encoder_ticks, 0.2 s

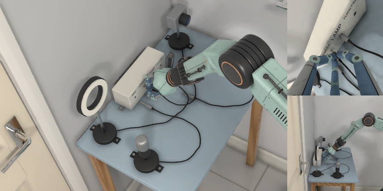R joints 35 59 78 -68 -17 -123, 619 -393 54, 65 -20 -73, -70 21 -68, 6, tips 0 -6 144, 12 6 146, -12 6 146. Torso joints 278. Base. Camera 193 566 1380, 26 -55 -79, -95 -28 -12
2444,2721,2941,1274,1860,647,6,0,-6,144,12,6,146,-12,6,146,278,0,0,2048

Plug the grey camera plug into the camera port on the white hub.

2445,2723,2943,1315,1850,604,0,0,-4,143,4,3,142,-4,2,142,278,0,0,2048
